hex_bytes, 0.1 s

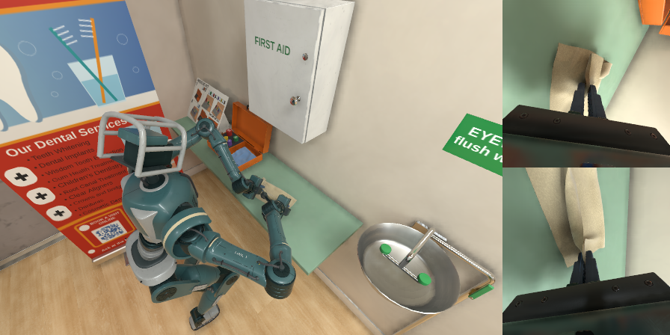R 136 909 677, 41 71 57, 46 -70 54, 2. L 19 907 798, 46 71 54, 46 -71 54, 8. Base. Camera 935, -3 69 73, 100 4 0

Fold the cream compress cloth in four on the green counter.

7FE811802800800800D217FD813801800800800C75800800800
